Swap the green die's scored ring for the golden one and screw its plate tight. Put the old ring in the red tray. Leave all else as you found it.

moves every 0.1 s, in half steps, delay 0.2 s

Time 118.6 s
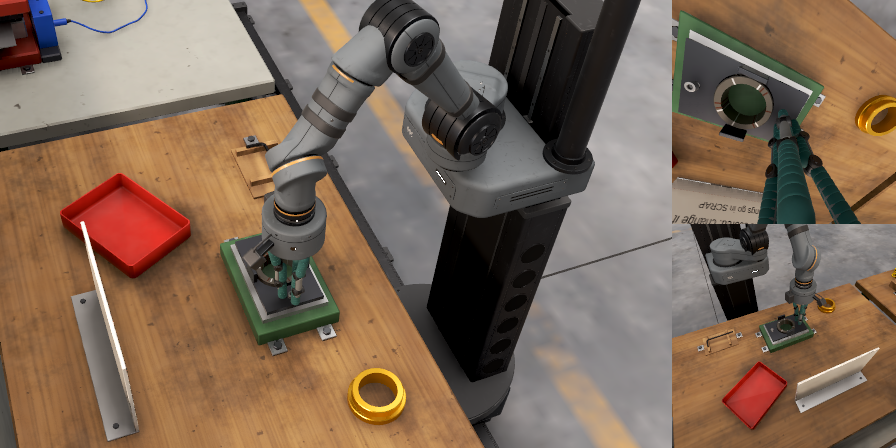C547 R500786470500600500600500502013e533670495

hold
R498498501500492500500
R498498501500452500500
R498498501500412500500
R498498501500390500500
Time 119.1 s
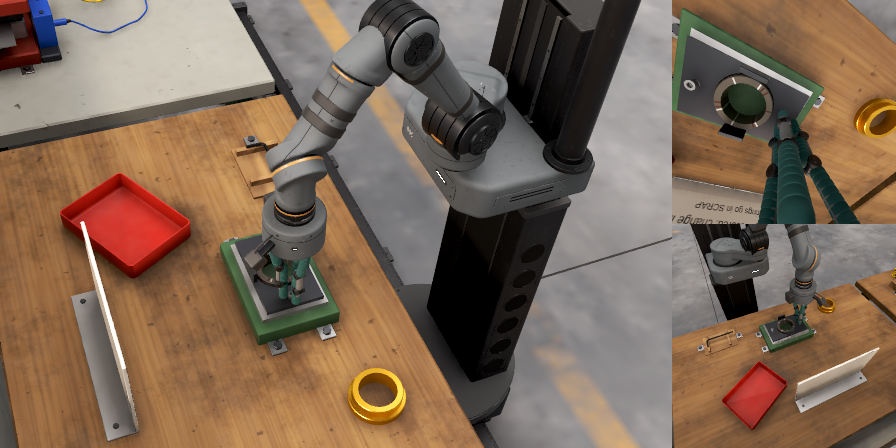C547 R500786470500600500600500508012e533670495

R498498501500386500500
R498498501500386500500
R498498501499386498500
R498498501499386498500
R498498501500386500500
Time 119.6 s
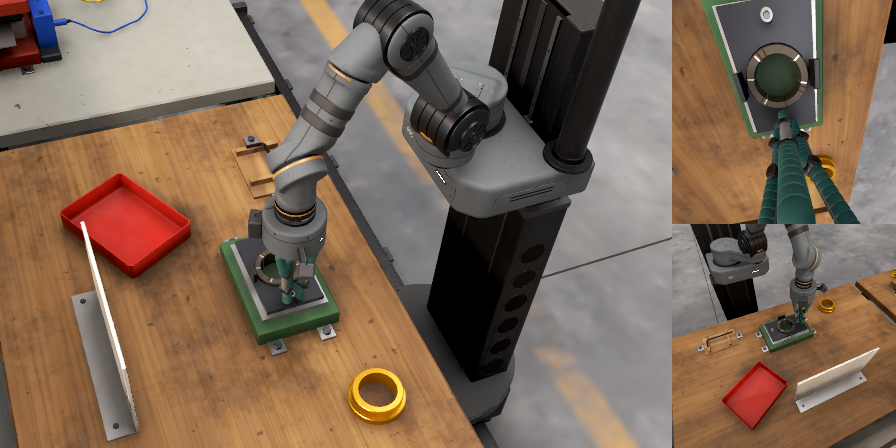C547 R500786470500600500537500593012e530669496

R498498501498386501500
R497500499500386500500
R497500499500386500500
R497500499500386500500
R497500499500386500500
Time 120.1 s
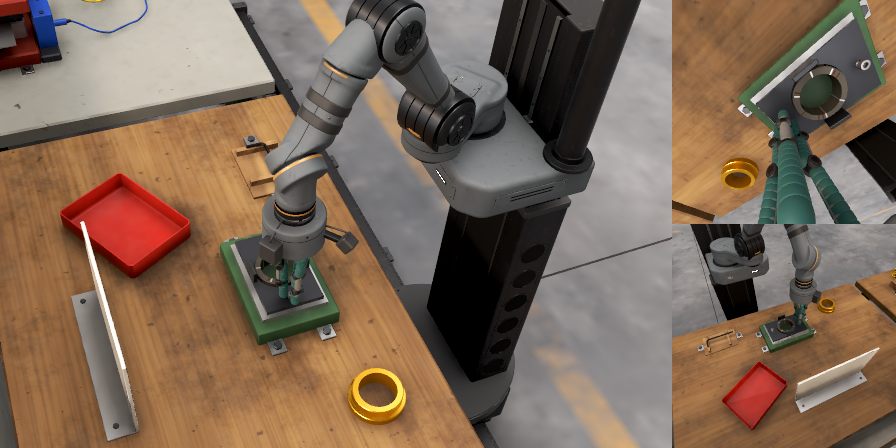C547 R500786470500600500439500579012e528668497

R496500500500386500500
R496500500499386498500
R496500500500386500500
R497500499500386500500
R497500499498386501500
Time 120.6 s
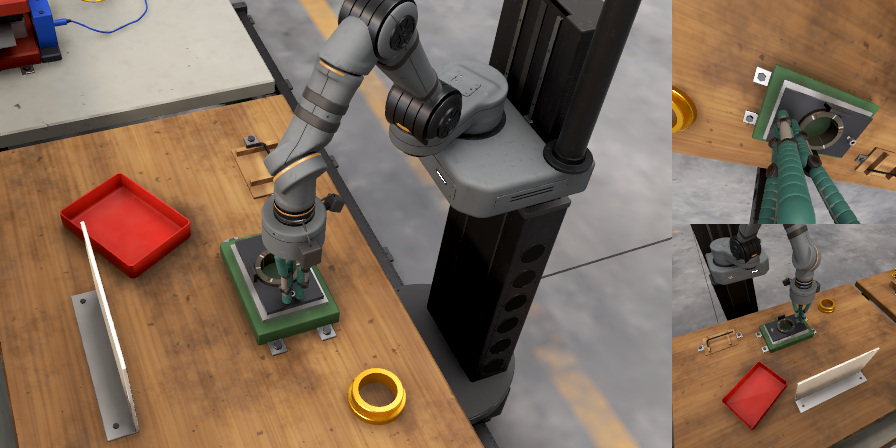C547 R500786470501600500401501487012e525668500

R496500500498384501500
R496500500500386500500
R496500500500386500500
R496500500500386500500
R496500500498384501500
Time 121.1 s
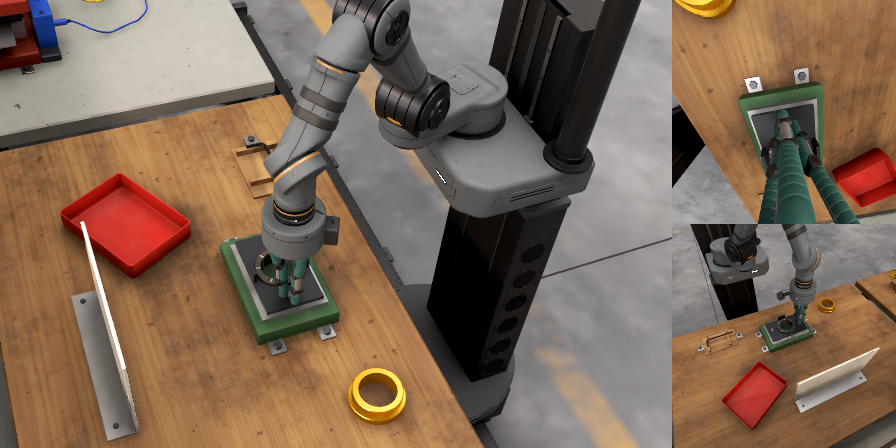C547 R500786470501600500452501412012e523668501

R496500500498400501510
R496500500499478503508
R498500501501562502500
R503500501500606500500e511496486
R502500499500614500500
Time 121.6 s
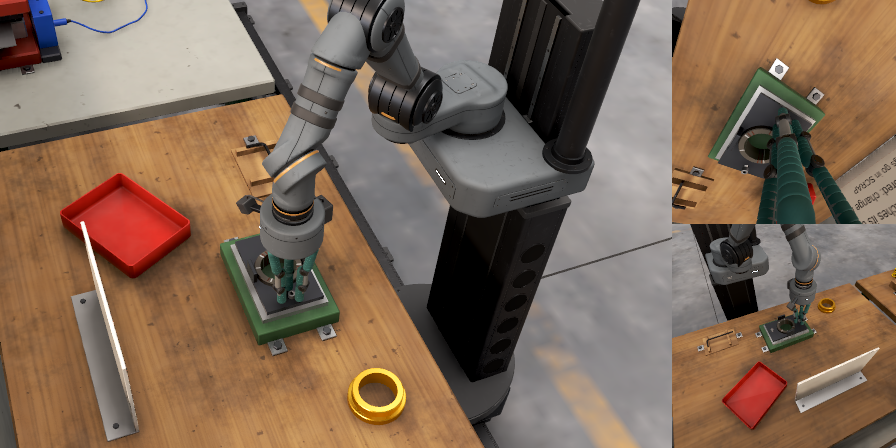C547 R499786470500600500510500401020e522669503

R502500499500612500500
R500500500501612502500
R500500500503612501500
R502500499502612499500
R500500500500612500500
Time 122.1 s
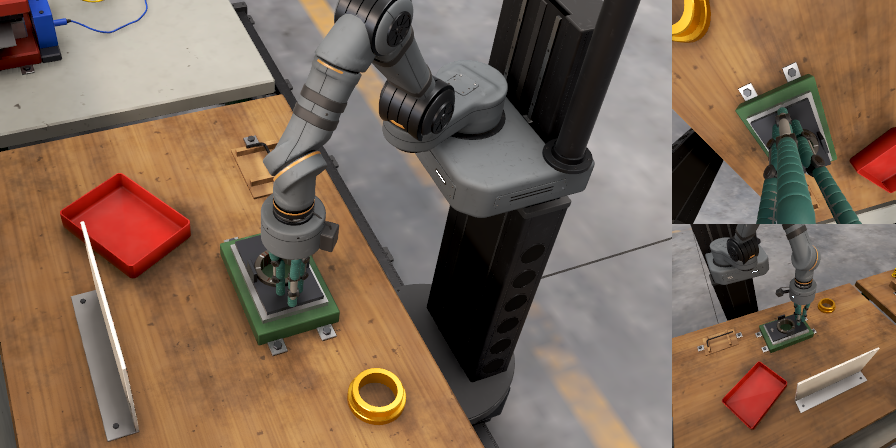C547 R499786470500600500414500450020e525668500

R501500502501614502500
R500500500501614502500
R502500499500612500500
R501500502500612500500
R500500500501614502500
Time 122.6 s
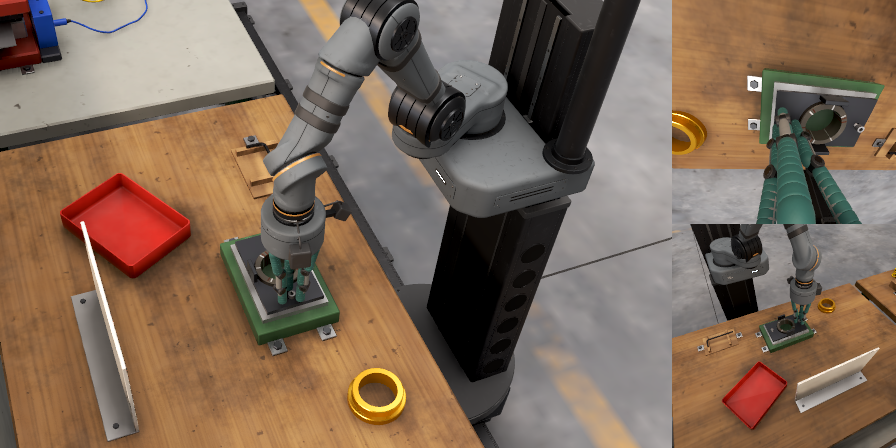C547 R500786470500600500413500549020e527668498

R500500500501614502500
R502500499500612500500
R500500500500612500500
R498500501501612502500
R500500500501612502500
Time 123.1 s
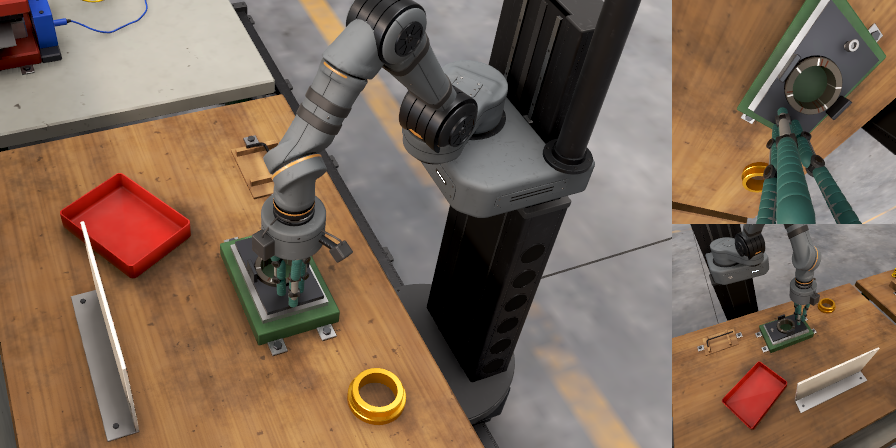C547 R500786470500600500489500599020e529668497

R502500499501614502500
R500500500500614500500
R498500501500612500500
R500500500500612500500
R502500499501604502500
